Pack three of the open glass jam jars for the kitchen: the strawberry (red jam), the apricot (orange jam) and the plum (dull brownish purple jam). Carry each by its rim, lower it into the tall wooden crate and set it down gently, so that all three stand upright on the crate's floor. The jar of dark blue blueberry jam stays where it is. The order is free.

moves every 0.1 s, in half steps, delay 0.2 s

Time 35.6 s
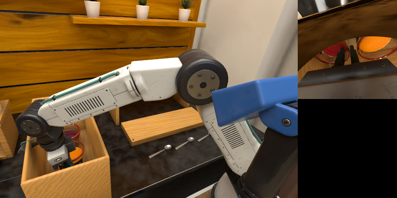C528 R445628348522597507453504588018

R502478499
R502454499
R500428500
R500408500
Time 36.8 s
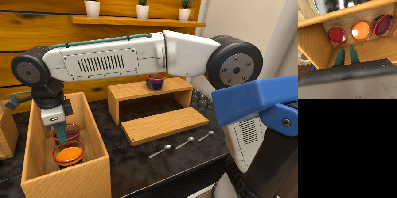C528 R444592348505600506453497588018

R499452498496498537500
R504450499496498537516
R507452500499498537500
R512454499499498537516
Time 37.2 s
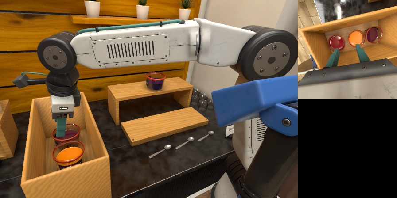C528 R443581348474596505454483587065

R516456499496498537500
R519456499497496538513
R523458498499496537500
R526460499498498533504
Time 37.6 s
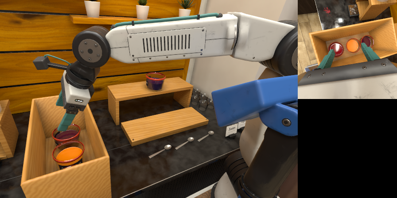C528 R446570348448585503459472587095

R527464501497500524500
R522474500499500516500
R512486499
hold
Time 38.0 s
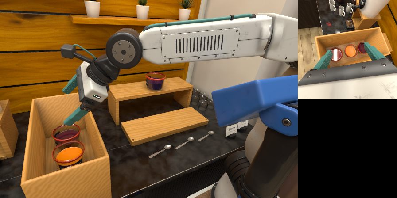C528 R452562347430572501465465587100

hold
hold
hold
hold
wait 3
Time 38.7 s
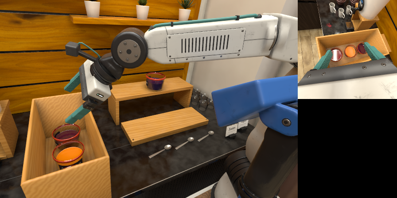C528 R452561347429571501466464587100

hold
hold
hold
hold
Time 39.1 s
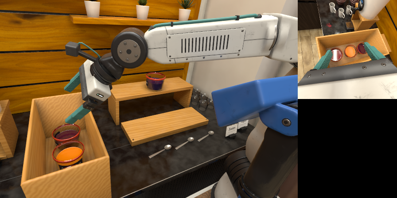C528 R452561347429571501466464587100

hold
hold
hold
hold
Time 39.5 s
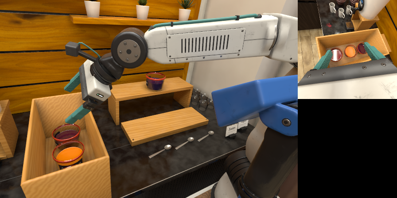C528 R452561347429571501466464587100

done
